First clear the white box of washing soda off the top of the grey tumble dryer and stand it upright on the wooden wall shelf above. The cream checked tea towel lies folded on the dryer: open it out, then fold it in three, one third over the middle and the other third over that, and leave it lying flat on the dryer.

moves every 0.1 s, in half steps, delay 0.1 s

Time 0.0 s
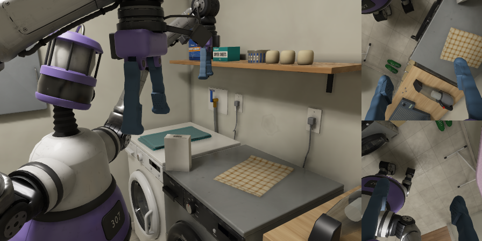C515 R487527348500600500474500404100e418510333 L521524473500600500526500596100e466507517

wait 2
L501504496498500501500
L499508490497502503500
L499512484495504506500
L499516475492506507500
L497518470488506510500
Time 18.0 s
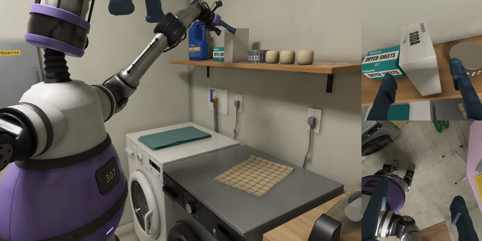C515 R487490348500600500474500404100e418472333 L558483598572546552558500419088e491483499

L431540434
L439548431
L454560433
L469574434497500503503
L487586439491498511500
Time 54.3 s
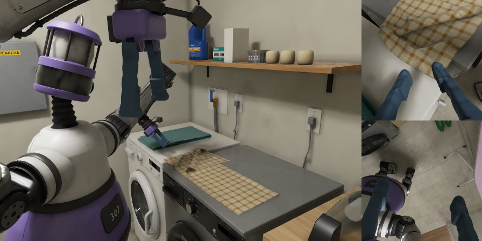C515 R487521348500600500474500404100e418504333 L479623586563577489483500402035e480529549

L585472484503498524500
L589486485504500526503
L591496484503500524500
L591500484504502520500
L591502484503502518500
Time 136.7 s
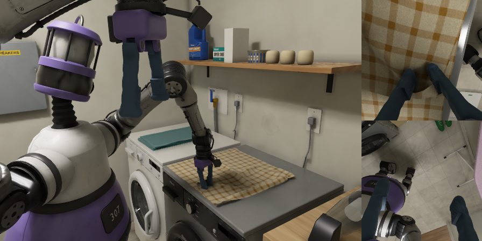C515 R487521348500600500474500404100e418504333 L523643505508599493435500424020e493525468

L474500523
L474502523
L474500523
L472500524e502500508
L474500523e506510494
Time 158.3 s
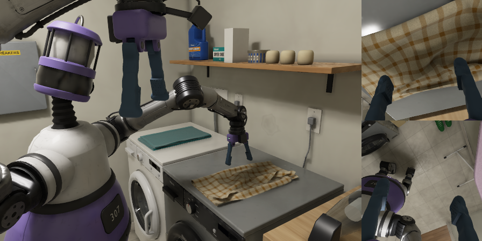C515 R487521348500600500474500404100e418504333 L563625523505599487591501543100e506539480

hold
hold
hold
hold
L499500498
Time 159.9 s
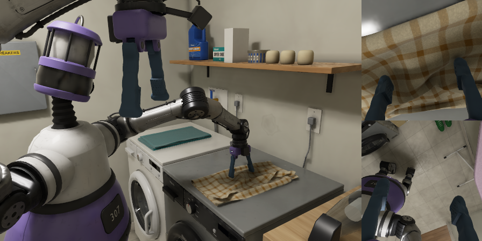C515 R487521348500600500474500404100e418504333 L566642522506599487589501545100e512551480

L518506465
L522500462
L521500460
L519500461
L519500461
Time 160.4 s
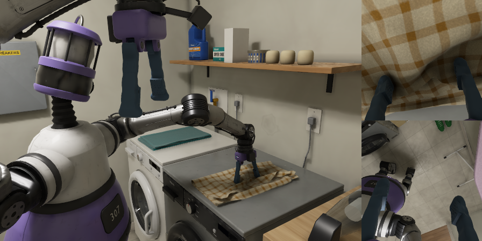C515 R487521348500600500474500404100e418504333 L571644512506599487589501545100e511554474

L520500462
L520500464
L512500477
hold
hold
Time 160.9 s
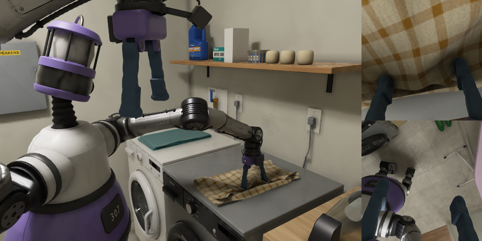C515 R487521348500600500474500404100e418504333 L575644504506599487589501545100e511555472

hold
hold
hold
L501500502
hold
hold
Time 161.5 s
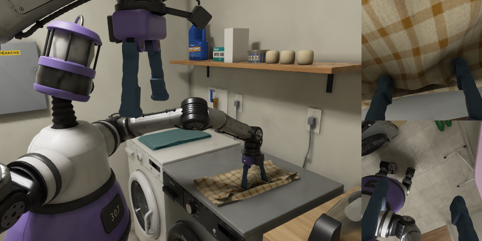C515 R487521348500600500474500404100e418504333 L575643504506599487589501545100e511555472

hold
L499474498
L499448496
L484438497
L468438499
L451436498
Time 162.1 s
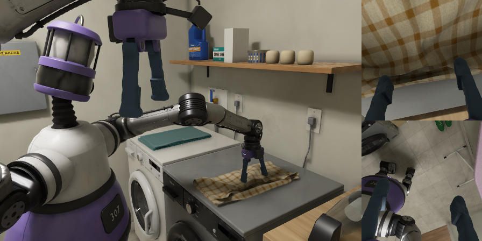C515 R487521348500600500474500404100e418504333 L574634504506599487589500545100e508550470

L439432500e458436471
L433430500e453436471
L437434499e454448473
L462460499e472470484
L487488500501500502500
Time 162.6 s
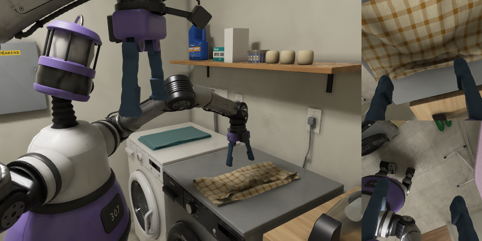C515 R487521348500600500474500404100e418504333 L558616504507599487589500545100e497534462

L501502502
hold
hold
hold
L508506493504522499494
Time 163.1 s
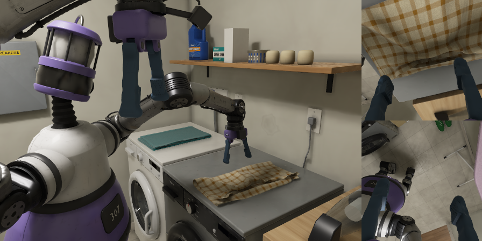C515 R487521348500600500474500404100e418504333 L556614504506599487589500545100e496533461

L515512489508542498488
L517516488508550498500
L517516488508550498482
L517514488508550498500
L519514486507550496494
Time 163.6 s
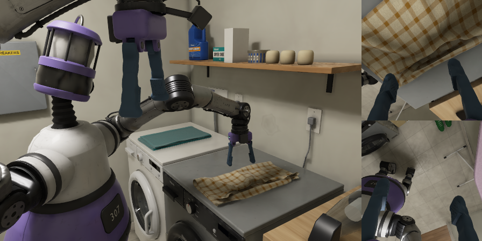C515 R487521348500600500474500404100e418504333 L560617501504600491599497511081e497535461

L519514488509548495500e503504501
L517514488510548497494e503502503
L517514488508550498500e504506501
L517514488507550496493e504508499
L517516488507548496500e504508499
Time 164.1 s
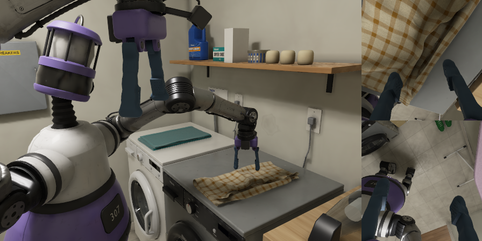C515 R487521348500600500474500404100e418504333 L565621498504600497593495463069e498537461

L519514488508548498494e502506499
L519514488510548497500
L517514488510550497494
L517514488508550498500
L517512488505546496500
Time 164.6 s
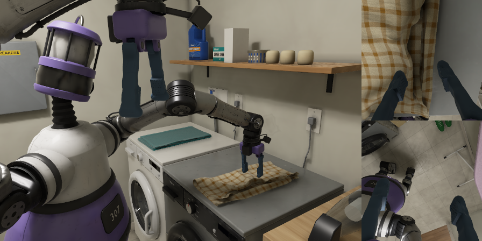C515 R487521348500600500474500404100e418504333 L570625495507600503565498424050e499539461

L513508494503528497500
L503502497502508499500
hold
hold
L513538500
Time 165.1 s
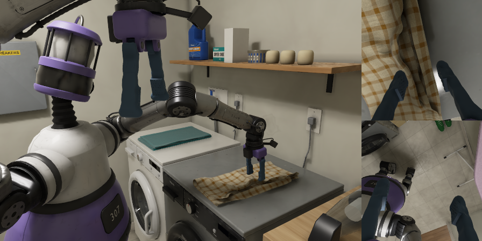C515 R487521348500600500474500404100e418504333 L572627493509599505546500411050e500540461

L523572501
L519566500
L509538501
L500524500
L499522498
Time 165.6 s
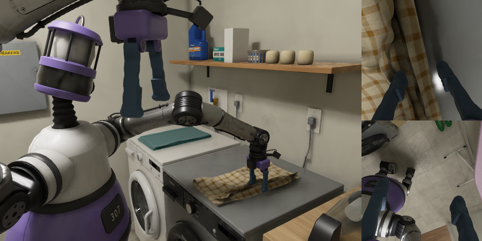C515 R487521348500600500474500404100e418504333 L576640493509600504546500411050e505549463

L505516494
L508506487
L509498481
L509498481
L509500482
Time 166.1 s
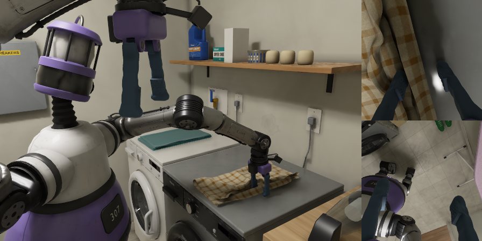C515 R487521348500600500474500404100e418504333 L577643490509599504546500411050e506552462

L509500482
L505500490
hold
hold
hold
L508498487
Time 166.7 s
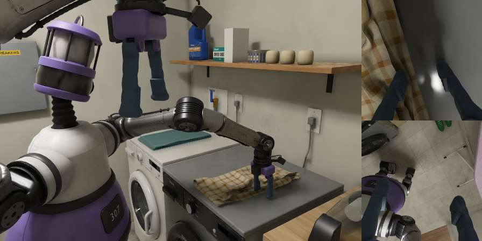C515 R487521348500600500474500404100e418504333 L579643487509599505546500411050e506553461

L516490476
L515468481
L514448491e495478506
L524448509502502493500e500476513
L535460531504506486500
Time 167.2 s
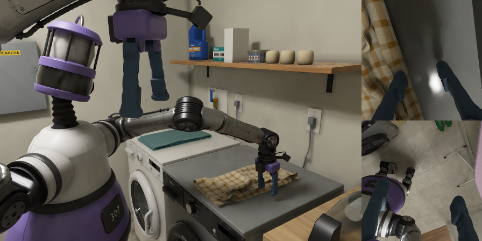C515 R487521348500600500474500404100e418504333 L582636483509599505546500411050e505552461

L552470551509512476500
L565476566513514467500
L569476575515516462500e510504518
L573476578515518462500e512508524
L575476579515516462500e516514531
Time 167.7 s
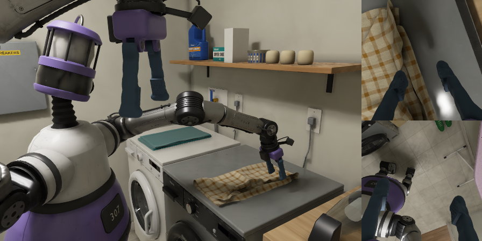C515 R487521348500600500474500404100e418504333 L599627500538592512534498406050e508550468

L569476575514514464500e517522528
L542486546510510478500e512516519
L515496514503504491500e504506505
L502498499
hold
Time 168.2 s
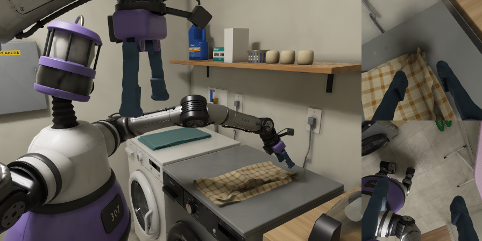C515 R487521348500600500474500404100e418504333 L611623512557581515525500403050e510553473

L500504506500500500483
L499526538501496497500
L499550570502494493470e517532528
L500560575502494493500
L503558564501494496500e515544533
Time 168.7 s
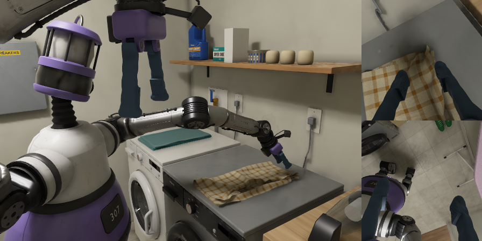C515 R487521348500600500474500404100e418504333 L611628520558579517528500404034e512557476

L511554534501496496500e513552523
L517548507e508550512
L521528485500500500500
L521508474
L521496468
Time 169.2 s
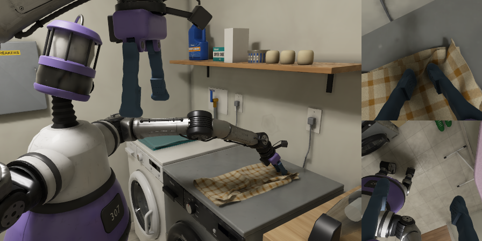C515 R487521348500600500474500404100e418504333 L614642528560578519530500405020e516569482

L523494466
L523494468
L521496468
L521496468
L519492467
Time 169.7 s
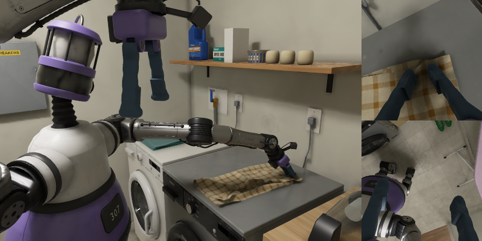C515 R487521348500600500474500404100e418504333 L621640518560578519530500405020e516576481

L512480471
L502466474
L487452479
L469442482
L445436486
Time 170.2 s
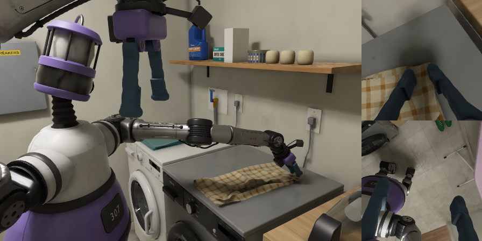C515 R487521348500600500474500404100e418504333 L621632511560578519530500405020e513568473

L430442490
L450466495
L483490499
hold
hold
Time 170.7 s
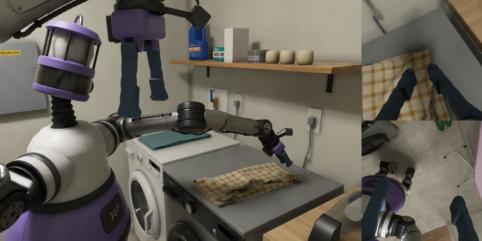C515 R487521348500600500474500404100e418504333 L610621509560578519530499405020e508556464

L484504495505518509500
L468506491507538517503
L463508490508544520500
L463508490508544520504
L463508489507544521500
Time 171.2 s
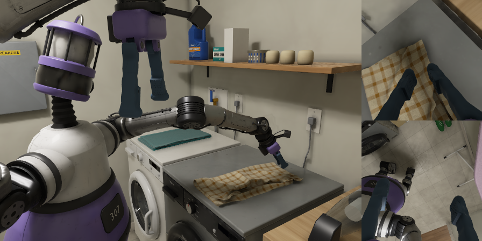C515 R487521348500600500474500404100e418504333 L604623507555583510508506401022e507552465

L463508489507544521500e500478521
L463508490508544520500e500482519
L463508490508544520500
L463508490508544520500
L463508490508544520503
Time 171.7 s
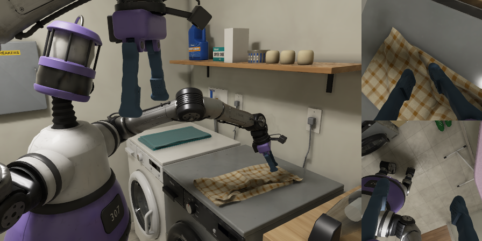C515 R487521348500600500474500404100e418504333 L594625504539592496464511407024e507546470

L463508490508544520500
L463508490508544520505
L463508490508542520500
L462508493509542522500
L462508493509544522500
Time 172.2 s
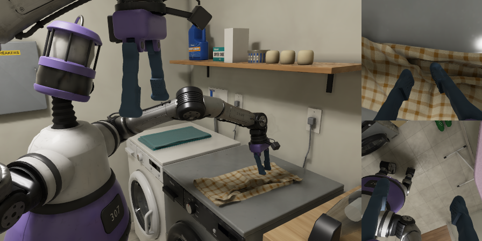C515 R487521348500600500474500404100e418504333 L583628502515599492424507435029e507546471

L467506494508540518500
L479504494504524511500
hold
hold
L501500502500500500500
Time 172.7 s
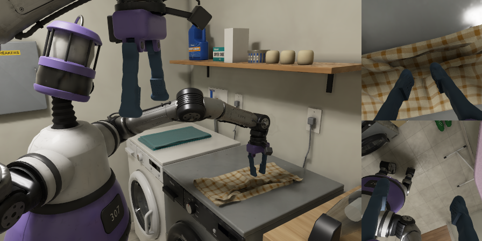C515 R487521348500600500474500404100e418504333 L577629500502600495411500455029e507547470

hold
L500504500
L499524498
L497546499
L497556499e510538491
L497554497e508540487
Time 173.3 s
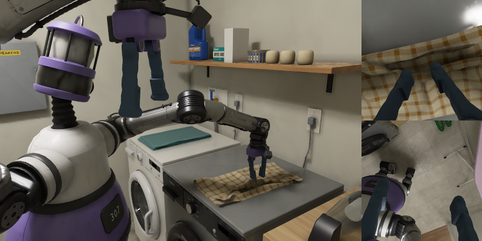C515 R487521348500600500474500404100e418504333 L576634500502600495411500455029e508550470

L499538496e505524494
L500522500
L501516502
L500514500500500500495
L497508499
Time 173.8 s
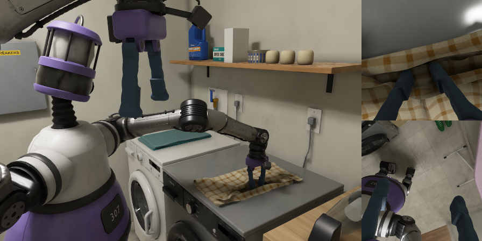C515 R487521348500600500474500404100e418504333 L576644500502600495411500455029e510556469

L497508499500500500490
hold
L500508500500500500490
L500508500500500500490
L498506501501500502497
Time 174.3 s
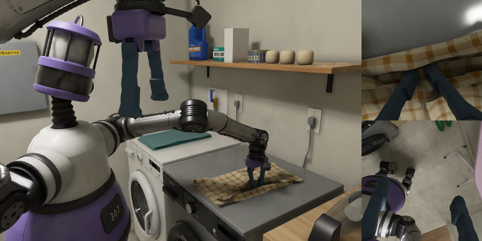C515 R487521348500600500474500404100e418504333 L576644500503600495411500455009e510556468

L500508500
L502508499500500500495
L500508500
L498508501
hold
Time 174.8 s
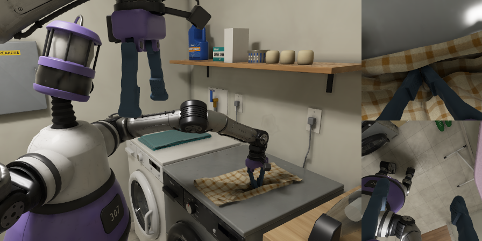C515 R487521348500600500474500404100e418504333 L576644500503600495411500455002e510557468

hold
hold
L501490497
L503474497
L504476499
hold
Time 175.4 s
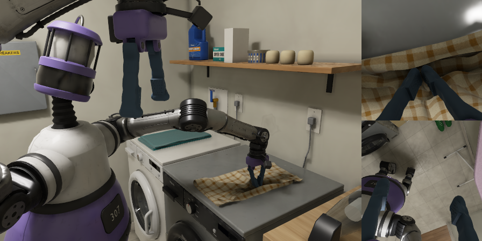C515 R487521348500600500474500404100e418504333 L576641499502600495411500455002e509555468

hold
hold
hold
hold
L499478496
L500460494
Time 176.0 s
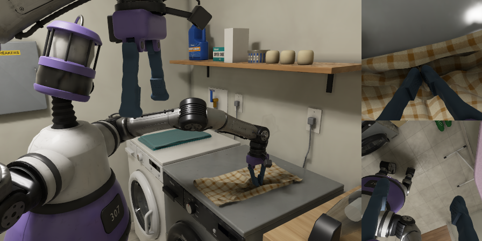C515 R487521348500600500474500404100e418504333 L576640499502600495411500455002e509554468

L507468481
L516490470
L518508469
L516520476
L510526484
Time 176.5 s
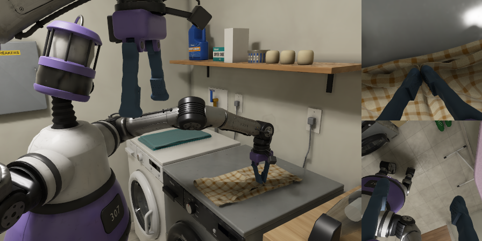C515 R487521348500600500474500404100e418504333 L579636493502600496411500455002e509555466

L505528490
L503518495
hold
hold
hold
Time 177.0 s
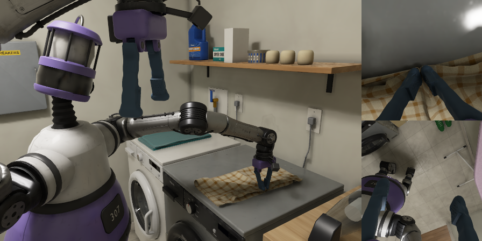C515 R487521348500600500474500404100e418504333 L580641491502600495411500455002e509558466

L499508496
L496516495500500500514
L496512495
L497504497500500500526
L496500501
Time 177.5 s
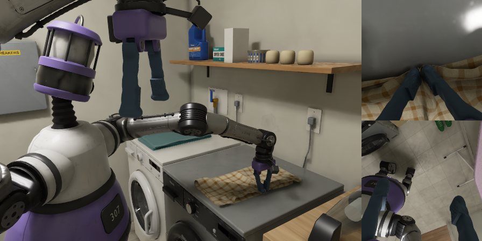C515 R487521348500600500474500404100e418504333 L580643490502600495411500455012e509558466

L496498501500500500517
L497498499
L499498496500500500508
L497498499
L496498501
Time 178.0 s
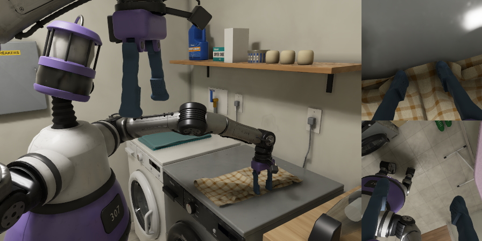C515 R487521348500600500474500404100e418504333 L579642490502600495411500455048e509558465

L498496501
L501488497
L501464497
L501438497
L498420494
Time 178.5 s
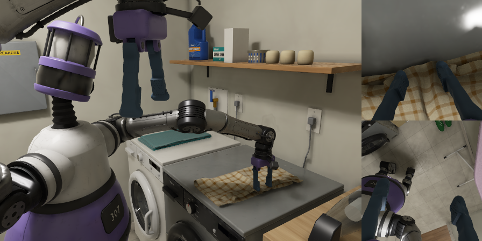C515 R487521348500600500474500404100e418504333 L579634490503600495411500455048e507553464

L496414493
L491410490
L490412488
L494444494
L497482499
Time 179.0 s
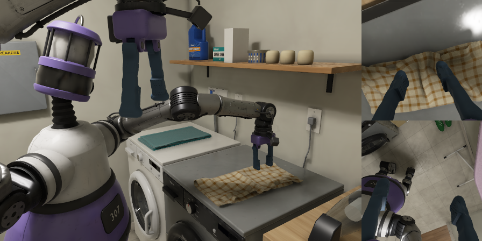C515 R487521348500600500474500404100e418504333 L577613487503600495411501455048e502544462

L500502500
hold
hold
hold
L468526499497500499494
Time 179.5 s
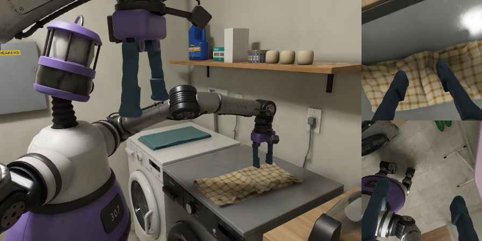C515 R487521348500600500474500404100e418504333 L577612487502600495411500455048e502543462

L435550499496500499489e470480465
L424556499496500499500
L431552501497500499500
L458534500e484484490
L485510500500500500500e496476514
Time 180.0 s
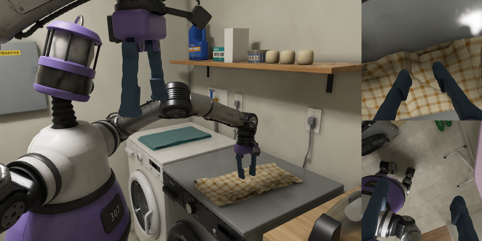C515 R487521348500600500474500404100e418504333 L561625487504600492411500455037e496539454

L496502501500500500493e498476521
L477520501498500501500e495482510
L452544500496500499500
L454564500
L473570500
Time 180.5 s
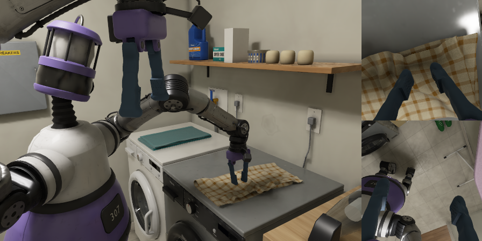C515 R487521348500600500474500404100e418504333 L553632487504599490411500455030e494534456

L488558502
L494536500
L492518494
L489504487
L488500483
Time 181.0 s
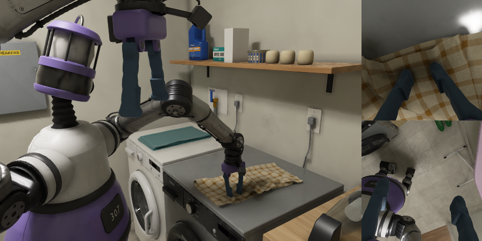C515 R487521348500600500474500404100e418504333 L550643487504599490411499455030e496538456

L488500483
L486500483
L486500483
L492500488
L496500495
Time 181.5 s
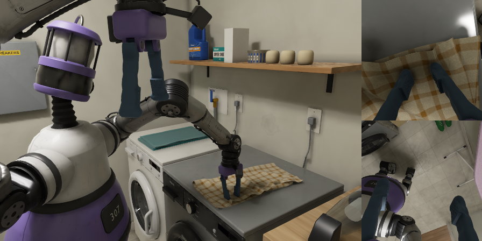C515 R487521348500600500474500404100e418504333 L546643482504599491411500455030e493537452

hold
L500500500
L500498500
L503476501e491482505
L505450503e484462516
L514446512499496498500e490464522
